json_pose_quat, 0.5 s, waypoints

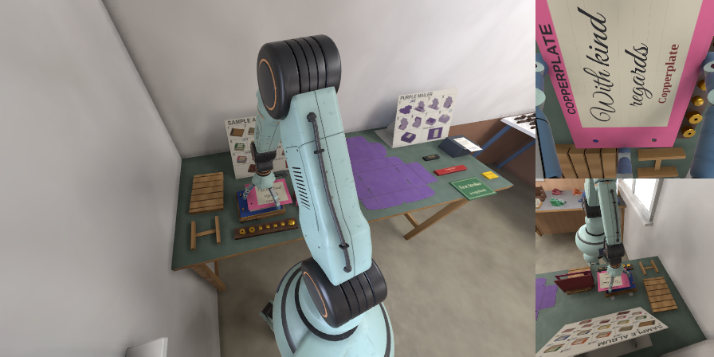R 375 -150 75, -2 2 -100, -47 88 2, 142, tips 0 -88 143, 78 45 142, -75 43 144. Base. Head -43 50. Camera 27 156 731, 47 -45 -76, -69 -73 0
{"arm": {"position": [0.375, -0.150, 0.075], "rotation": [0.007, 0.243, -0.970, -0.010], "gripper": 0.142, "thumb": [0.000, -0.088, 0.143], "index": [0.078, 0.045, 0.142], "middle": [-0.075, 0.043, 0.144]}, "base": [0.000, 0.000, 0.000], "head": [-0.757, 0.865]}

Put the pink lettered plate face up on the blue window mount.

{"arm": {"position": [0.373, -0.153, 0.065], "rotation": [0.005, 0.262, -0.965, -0.007], "thumb": [0.000, -0.084, 0.145], "index": [0.073, 0.040, 0.145], "middle": [-0.073, 0.041, 0.145]}, "head": [-0.755, 0.865]}
